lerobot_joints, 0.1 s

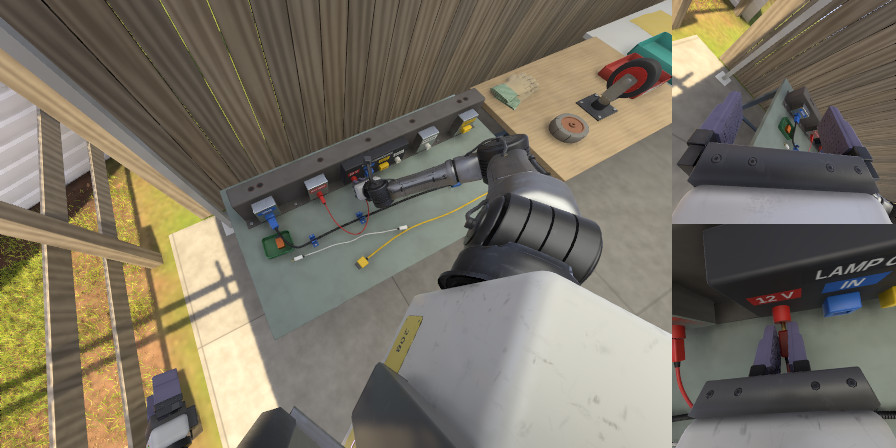R joints -10 63 -36 104 -11 -51 -81, 368 -491 68, 62 -36 -70, -50 -87 0, 13. L joints -17 6 18 131 -123 53 4, 412 276 280, 88 -41 -24, -14 -70 70, 94. Torso joints 574. Base. Head -57 69. Camera 190 -47 838, 20 -30 -93, -84 -54 0
{"right_j1.pos": -10.3, "right_j2.pos": 62.7, "right_j3.pos": -36.5, "right_j4.pos": 103.8, "right_j5.pos": -11.4, "right_j6.pos": -50.5, "right_j7.pos": -80.5, "right_grip.pos": 14, "left_j1.pos": -17.0, "left_j2.pos": 5.7, "left_j3.pos": 18.3, "left_j4.pos": 130.7, "left_j5.pos": -122.8, "left_j6.pos": 52.5, "left_j7.pos": 4.4, "left_grip.pos": 100, "t1.pos": 574.4, "forward.pos": 0.0, "left.pos": 0.0, "turn_left.pos": 0.0, "pan.pos": -57.2, "tilt.pos": 68.7}

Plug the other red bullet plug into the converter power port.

{"right_j1.pos": -7.8, "right_j2.pos": 62.5, "right_j3.pos": -36.8, "right_j4.pos": 101.5, "right_j5.pos": -9.4, "right_j6.pos": -49.1, "right_j7.pos": -82.4, "right_grip.pos": 0, "left_j1.pos": -16.8, "left_j2.pos": 5.6, "left_j3.pos": 18.2, "left_j4.pos": 130.6, "left_j5.pos": -123.0, "left_j6.pos": 52.5, "left_j7.pos": 4.4, "left_grip.pos": 100, "t1.pos": 574.4, "forward.pos": -0.1, "left.pos": -0.2, "turn_left.pos": 0.0, "pan.pos": -57.1, "tilt.pos": 68.7}
